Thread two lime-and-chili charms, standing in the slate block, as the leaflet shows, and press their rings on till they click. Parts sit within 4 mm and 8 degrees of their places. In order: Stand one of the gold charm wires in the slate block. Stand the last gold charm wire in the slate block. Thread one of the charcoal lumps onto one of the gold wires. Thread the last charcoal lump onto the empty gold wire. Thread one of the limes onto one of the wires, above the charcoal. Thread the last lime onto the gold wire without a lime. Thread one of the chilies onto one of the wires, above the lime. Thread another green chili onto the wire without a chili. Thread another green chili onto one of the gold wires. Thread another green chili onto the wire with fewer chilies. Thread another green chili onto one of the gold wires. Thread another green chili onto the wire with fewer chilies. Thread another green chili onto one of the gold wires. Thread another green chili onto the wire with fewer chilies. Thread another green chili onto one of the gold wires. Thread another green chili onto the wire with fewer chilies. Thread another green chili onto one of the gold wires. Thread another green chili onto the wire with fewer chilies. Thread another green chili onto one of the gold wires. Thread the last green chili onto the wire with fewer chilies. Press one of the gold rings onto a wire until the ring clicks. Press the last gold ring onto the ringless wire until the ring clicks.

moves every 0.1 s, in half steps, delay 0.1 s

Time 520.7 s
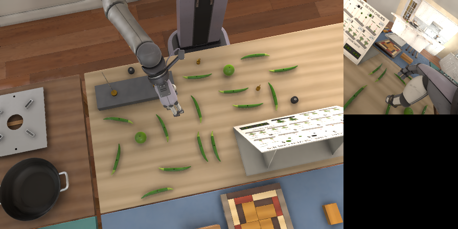C572 R502727335526596505519500402053t513506604i520572605m505573605r492534555e447694419

R644542527
R641544528500500500500e554490452
R641546530
R641546530
R643548530
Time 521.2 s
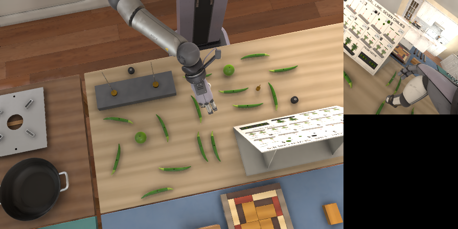C572 R530736340526596505519500402053t513506604i520572605m505573605r492534555e458691409

R643546530e590492447
R643546528e596502448
R642544526e603506451
R642542526e609510456
R644540525e618512462
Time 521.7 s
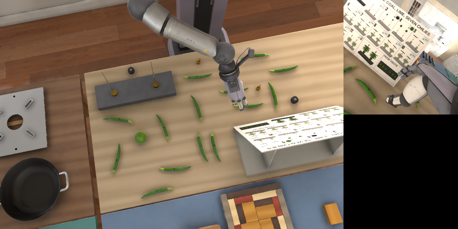C572 R560746346526596505519500402053t513506604i520572605m505573605r492534555e477690400

R644542525e625518468
R644542523e627524476
R645542521e631530485
R643544520e636536494
R639548519e636542505
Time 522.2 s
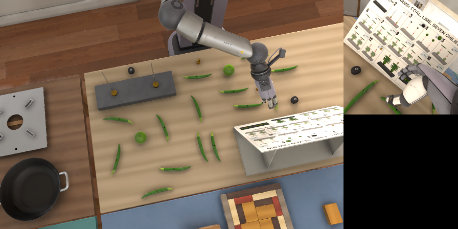C572 R585754349526596505519500402053t513506604i520572605m505573605r492534555e502695395

R627550517e626548513
R601550514
R571546510
R540530506
R520516504
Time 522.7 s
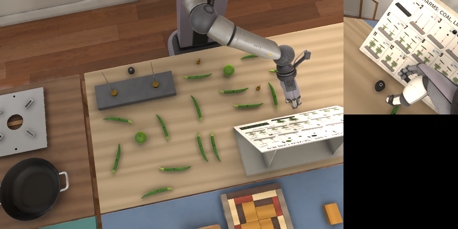C572 R607764352526596505519500402053t513506604i520572605m505573605r492534555e521703398

hold
hold
hold
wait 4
R498498502
hold
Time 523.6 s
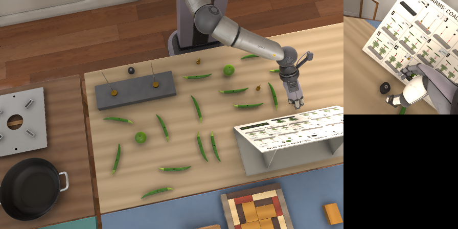C572 R608765352526596505519500402053t513506604i520572605m505573605r492534555e522704398

hold
hold
R505504503t500503500i499498500m500498500
R511512504t500506500i499494500m500495500
R518524504t500506500m500495500
R520534504502500500500t500505500i500495500m500495500
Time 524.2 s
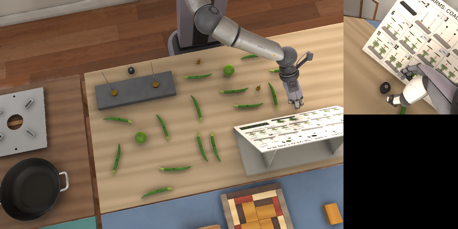C572 R609766353527596505519500402046t513510604i520569605m505569605r492534555e524705398

R516540503t500504500i500495500m500495500
R511540504t500504500i500495500m500495500
R505536503t500504500i500495500m500495500
R504526503t500504500i500495500m500495500
R502516502t500504500i500496500m500495500
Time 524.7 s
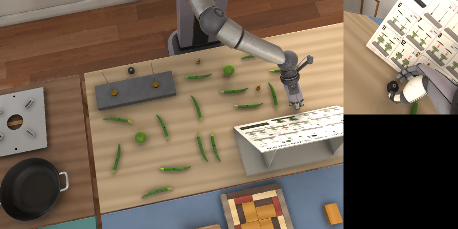C572 R611774353526596506519501402032t513516604i520561605m505562605r492534555e527709400

Rt500504500i500495500m500495500
R500502500t500504500i500496500m500495500
Rt500504500i500495500m500495500
Rt500499500i500501500m500495500
R500500502t500501500i500499500m500499500
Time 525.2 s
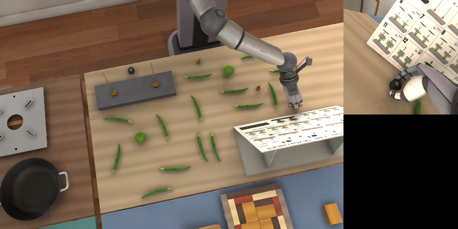C572 R611775353526596506519500402024t513518605i520557606m505554606r492534555e528710400

Rt500506499i500497499m500499499
Rt500511498i500494499m500497499r500500498
Rt500511498m500496499
Rm500495499r500500498
R498496502t501510498i499494498m500495498r500500498
R487482504r500500498
